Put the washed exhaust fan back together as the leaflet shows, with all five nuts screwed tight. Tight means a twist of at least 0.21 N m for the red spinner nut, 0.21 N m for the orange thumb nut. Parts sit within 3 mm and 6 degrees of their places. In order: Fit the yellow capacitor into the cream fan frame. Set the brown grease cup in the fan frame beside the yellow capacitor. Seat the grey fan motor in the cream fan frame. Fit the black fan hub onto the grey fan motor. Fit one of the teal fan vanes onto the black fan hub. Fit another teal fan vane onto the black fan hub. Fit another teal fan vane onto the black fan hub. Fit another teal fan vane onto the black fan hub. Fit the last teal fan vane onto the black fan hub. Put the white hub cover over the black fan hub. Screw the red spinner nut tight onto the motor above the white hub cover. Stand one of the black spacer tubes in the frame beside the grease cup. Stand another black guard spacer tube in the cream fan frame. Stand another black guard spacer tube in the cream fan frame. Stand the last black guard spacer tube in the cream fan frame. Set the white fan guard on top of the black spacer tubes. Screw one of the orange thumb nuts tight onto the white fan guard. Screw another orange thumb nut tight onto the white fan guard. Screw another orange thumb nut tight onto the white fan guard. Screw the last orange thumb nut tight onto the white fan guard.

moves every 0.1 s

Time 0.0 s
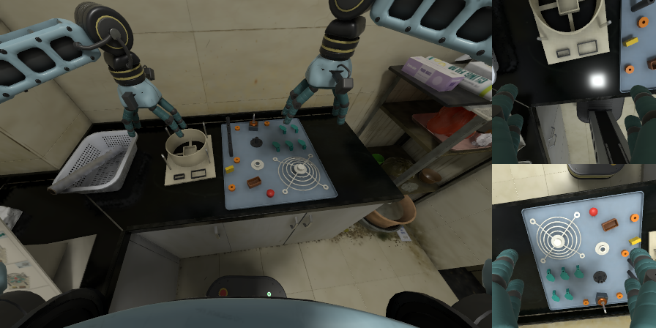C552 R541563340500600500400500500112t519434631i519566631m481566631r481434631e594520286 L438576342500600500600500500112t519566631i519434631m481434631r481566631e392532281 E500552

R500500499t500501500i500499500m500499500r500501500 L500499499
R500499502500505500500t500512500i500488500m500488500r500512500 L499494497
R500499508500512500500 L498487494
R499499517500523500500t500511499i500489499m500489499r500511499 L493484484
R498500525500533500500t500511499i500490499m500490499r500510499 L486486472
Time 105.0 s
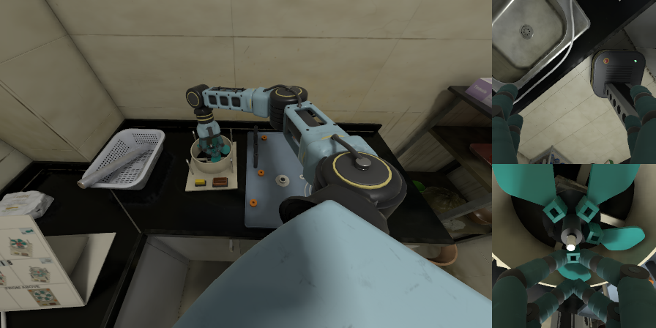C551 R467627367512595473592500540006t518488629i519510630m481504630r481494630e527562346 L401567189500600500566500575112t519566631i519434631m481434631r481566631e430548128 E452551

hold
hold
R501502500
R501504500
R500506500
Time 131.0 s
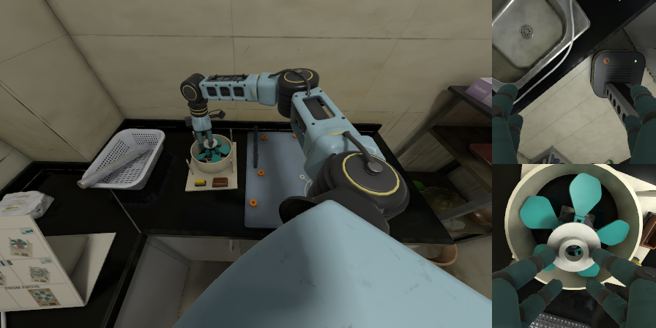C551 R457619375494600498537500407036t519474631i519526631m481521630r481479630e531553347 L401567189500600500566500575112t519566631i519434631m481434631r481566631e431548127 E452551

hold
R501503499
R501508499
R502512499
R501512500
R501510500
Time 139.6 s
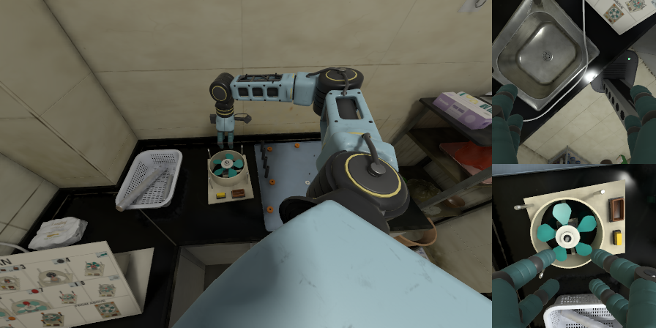C551 R482617372496600501498501400035t519474630i519525630m481525630r481475630e553551345 L401567189500600500566500575112t519566631i519434631m481434631r481566631e431548127 E452551

R558511462499517499500t500499501i500503501m500503501r500497501
R561517460499518499500
R562521459499518499500
R562523459498518499500
R562525459498518499500e550501456
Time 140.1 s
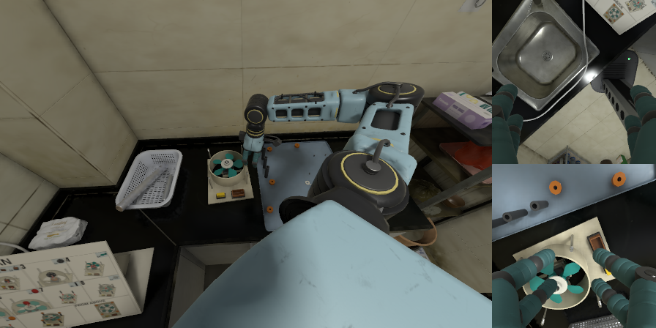C551 R508626355497600502471501404038t519473631i519527631m481527631r481473631e578553333 L401567189500600500566500575112t519566631i519434631m481434631r481566631e430548128 E452551

R561527460498518498500e546501452
R561528460499518498500
R560530460499518499500
R559531461499518499500
R558532462498517499500e525488449
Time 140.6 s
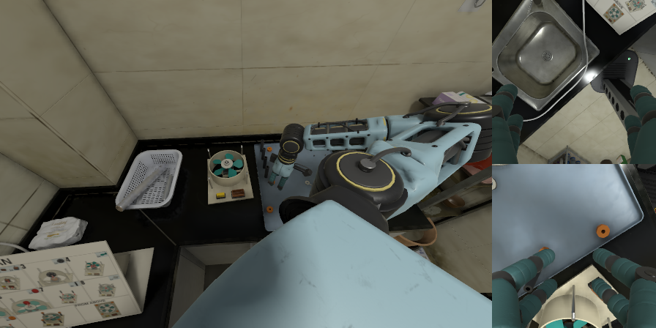C551 R534639339498600502446500416038t519473631i519527631m481527631r481473631e596551311 L401567189500600500566500575112t519566631i519434631m481434631r481566631e430548128 E452551

R557534462498517499500e519488452
R555536464499516499500e513490458
R552538466499516499500e506483476
R544538471499513499500e500481497
R536536477499510499500e495486513
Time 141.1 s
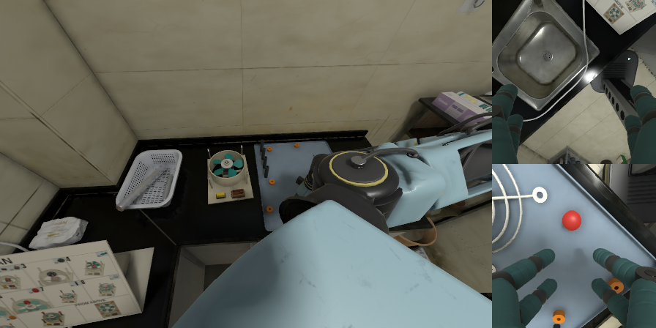C551 R557655324499600500428500430038t519473631i519527631m481527631r481473631e601545297 L401568189500600500566500575112t519566631i519434631m481434631r481566631e430548128 E452551

R522531486500506499500e493494522
R511525493e492502524
R503516498e494503519
hold
hold
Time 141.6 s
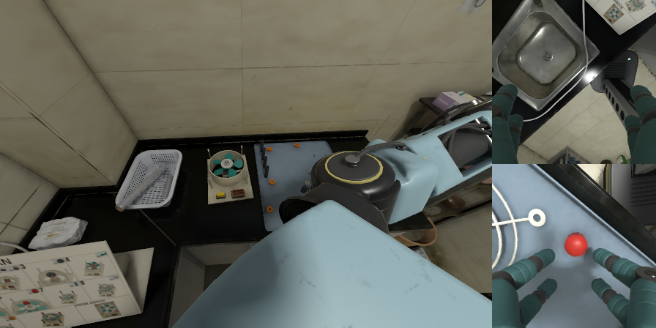C551 R561664322500600500426500433038t519473631i519527631m481527631r481473631e599544304 L401567189500600500566500575112t519566631i519434631m481434631r481566631e430548128 E452551

hold
hold
hold
R499500500
R498500500
hold
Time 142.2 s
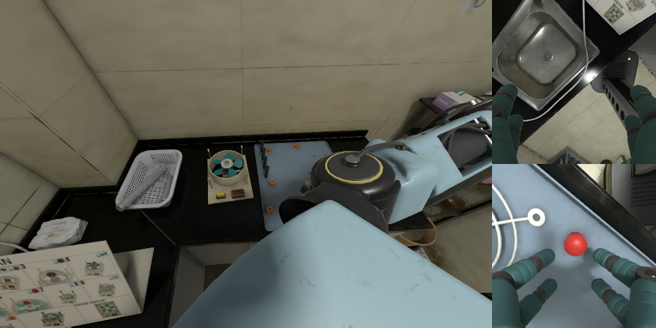C551 R561664322500600500426500433038t519473631i519527631m481527631r481473631e599544305 L401567189500600500566500575112t519566631i519434631m481434631r481566631e430548128 E452551

hold
hold
R500505500
R499510499500499500500e495504513
R499517500e491509521
R500521499e487510527
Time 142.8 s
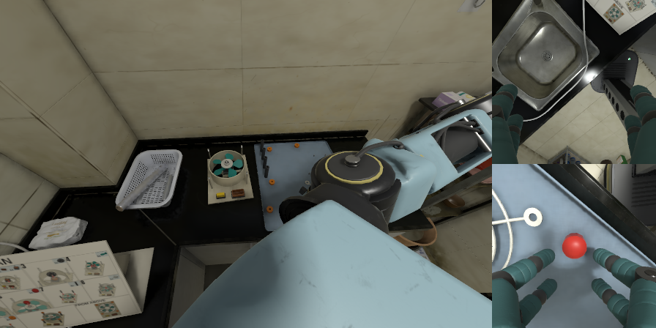C551 R560667322500600500426500433038t519473631i519527631m481527631r481473631e597546308 L401567189500600500566500575112t519566631i519434631m481434631r481566631e430548128 E452551

R500519500e488509524
R500514499
hold
hold
hold
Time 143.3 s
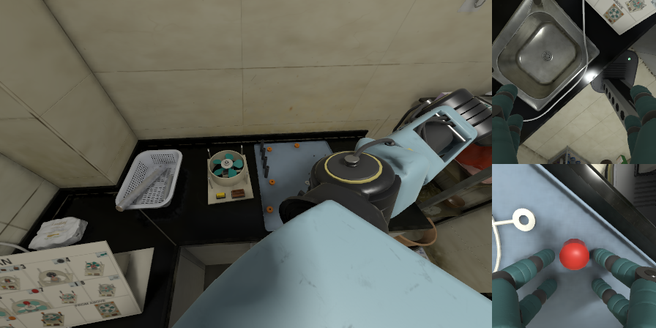C551 R560672321500600500426500432038t519473631i519527631m481527631r481473631e594549315 L401568189500600500566500575112t519566631i519434631m481434631r481566631e430548128 E452551

R500500500
hold
Rt500507500i500494500m500494500r500506500
Rt500513500i500488500m500488500r500512500
Ri500488500m500488500r500512500
Rt500504499i500494499m500495499r500506499
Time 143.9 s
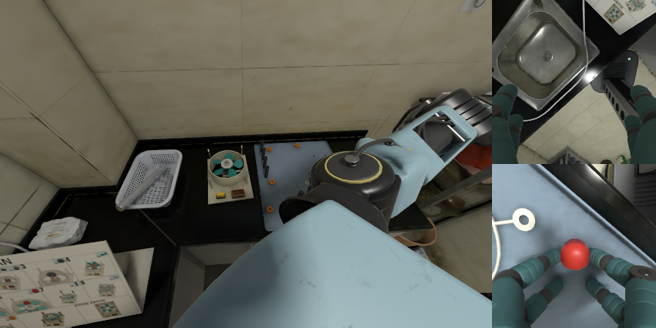C551 R560672322500600500426500432025t519481632i519522632m481520631r481480631e594549315 L401568189500600500566500575112t519566631i519434631m481434631r481566631e430548128 E452551

Rt500511494i500481492m500485493r500516493
Rt500520490i500468484m500475486r500525486
R500498500t500521489i500467482m500475485r500525485
R499490501t500522489i500465480m500482489r500518488e501492497
R496481502500498500500e501485496
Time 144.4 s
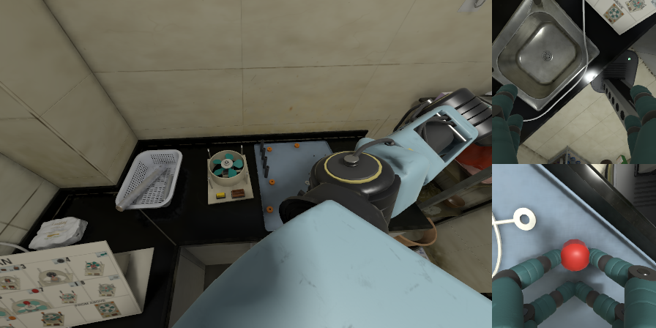C551 R560671321500600500426500432021t519482630i519520631m481506625r481495625e594548315 L401568189500600500566500575112t519566631i519434631m481434631r481566631e430548128 E452551

R485472509500493500500
R472468516500487500500m500482489
R458466525500480500500i500464479
R448467531500475500500
R442469535500472500500e488509520
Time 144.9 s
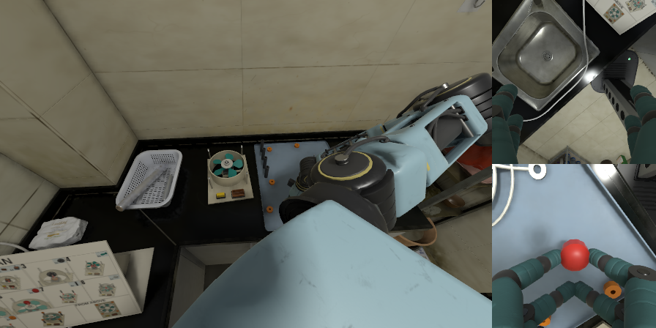C551 R548658329500600500442500419021t519482630i519520631m481506625r481495625e593543316 L401568189500600500566500575112t519566631i519434631m481434631r481566631e430548128 E452551

R439472537500471500500e485517524
R437474538500470500500
R437475538500470500500
R436477538500470501500
R436479538500469501500
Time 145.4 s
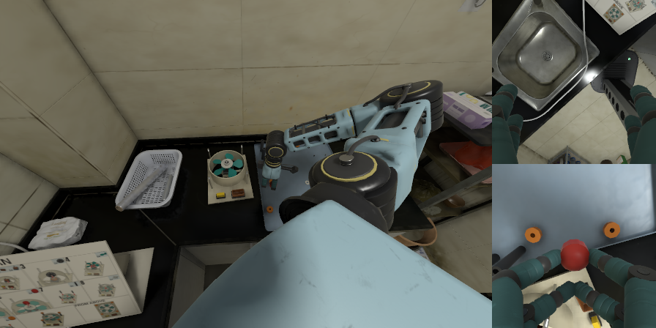C551 R521647346501600500483500401021t519482630i519520631m481506625r481495625e583551329 L401567189500600500566500575112t519566631i519434631m481434631r481566631e430548128 E452551

R436482538500469501500
R435483538501469500500
R435485538501470501500e446517529
R436488537501470501500e441513526
R438492537501470501500
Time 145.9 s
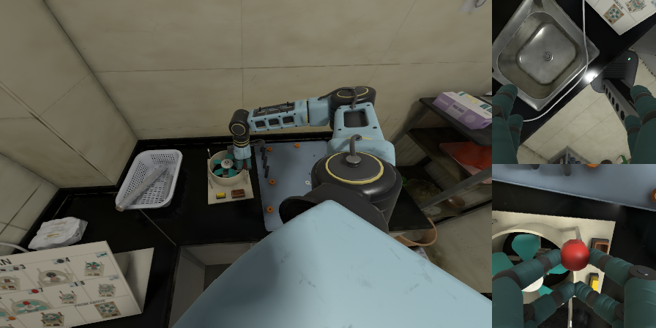C551 R495640361500600499525499403021t519482630i519520631m481506625r481495625e561560342 L401567189500600500566500575112t519566631i519434631m481434631r481566631e430548128 E452551

R442497535501472500500
R452505529502477501500
R464512522502482501500
R480518513
R492520506
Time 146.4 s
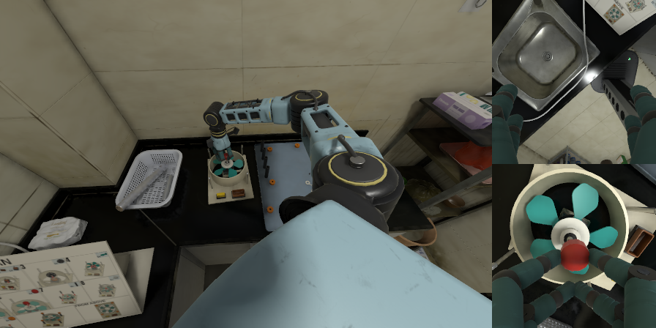C551 R472642374500600499559499419021t519482630i519520631m481506625r481495625e540565346 L401567189500600500566500575112t519566631i519434631m481434631r481566631e431548127 E452551

R500515502
R502508500501500500500
R502502500
hold
hold
hold
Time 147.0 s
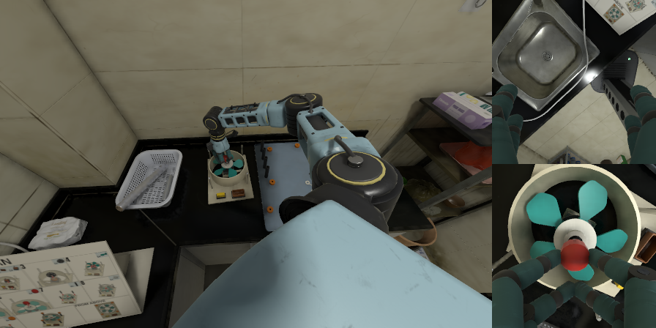C551 R472646375500600500560500420021t519482630i519520631m481506625r481495625e538566346 L401567189500600500566500575112t519566631i519434631m481434631r481566631e431548127 E452551

hold
R502499499t500521491i500464478
hold
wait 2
R502502500
R503504501
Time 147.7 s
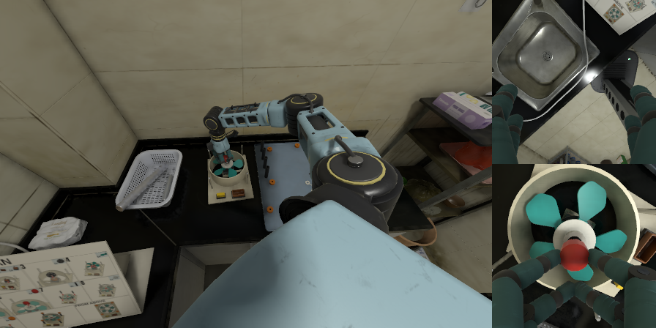C551 R472646375500600500560500420021t519482630i519519631m481506625r481495625e539566346 L401567189500600500566500575112t519566631i519434631m481434631r481566631e431548128 E452551

R503505500
R502505500
R501505499
R501504500
R501504500
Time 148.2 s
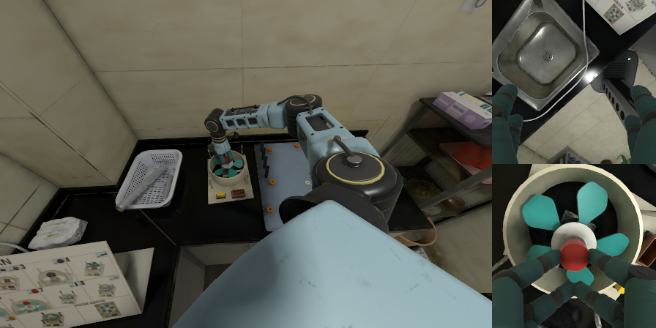C551 R473649375500600500560500420021t519482630i519519631m481506625r481495625e538567346 L401567189500600500566500575112t519566631i519434631m481434631r481566631e430548127 E452551

R501503500
hold
R500501499
hold
hold
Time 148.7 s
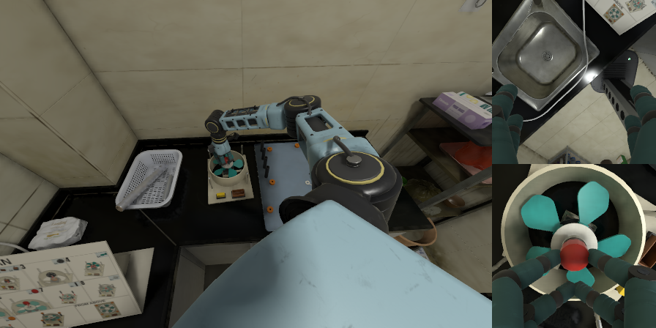C551 R473650375500600500560500420021t519482630i519519631m481506625r481495625e538568345 L401567189500600500566500575112t519566631i519434631m481434631r481566631e431548127 E452551

hold
R501502499
R501504500
R501504500
hold
hold
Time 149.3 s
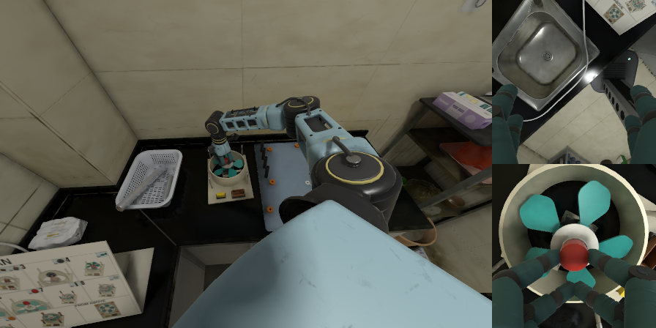C551 R473651375500600500560500420021t519482630i519519630m481506625r481495625e538568345 L401567189500600500566500575112t519566631i519434631m481434631r481566631e430548128 E452551

R500501500500510500500
R499501501500523500500
R498501505500540501500
R497501508500552501500e492501500
R498500510500560500500
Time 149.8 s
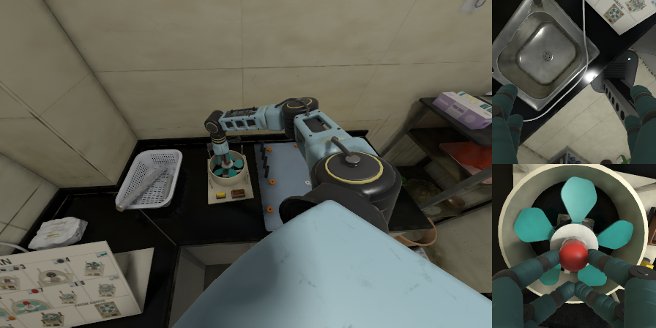C551 R472651377500600500524500403021t518481630i519518630m481506625r481495625e536569345 L401567189500600500566500575112t519566631i519434631m481434631r481566631e430548128 E452551

R500500511500563500500
R502501511500564500500
R504500511500564501500
R506500509501563500500
R508500508501563500500e502498501
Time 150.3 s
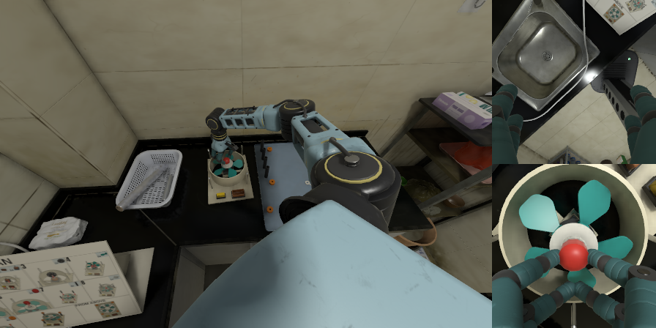C551 R473651381500600500434500424021t518481630i519518630m481506625r481495625e535570345 L401568189500600500566500575112t519566631i519434631m481434631r481566631e430548128 E452551

R510501506500563500500
R511500505500564501500
R512500503500564500500
R512500501500563500500
R512500499500563500500
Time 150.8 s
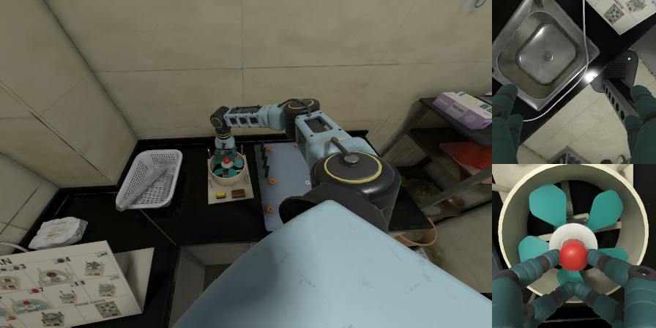C551 R477651383500600500401500511021t518481630i519518630m481506625r481495625e538570345 L401567189500600500566500575112t519566631i519434631m481434631r481566631e430548128 E452551

R512500497500563500500e511497500
R511500494500563500500
R510500493500564500500
R508500491500564500500
R507500490500564500500
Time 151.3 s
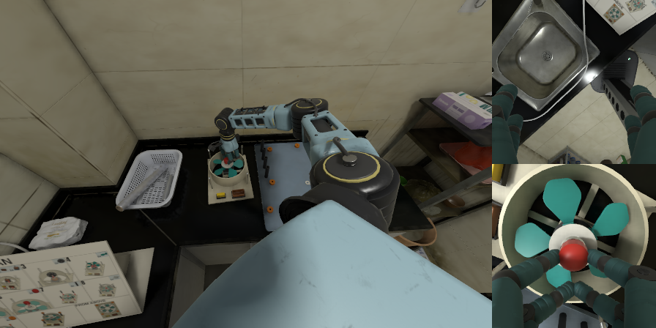C551 R481651380500600500452500588021t518481630i519518630m481506625r481495625e543569345 L401568189500600500566500575112t519566631i519434631m481434631r481566631e431548128 E452551

R504500489500563500500
R502500489500563500500e505499500
R500500489500563500500e503499500
R498500489500563500500
R496500490500563500500
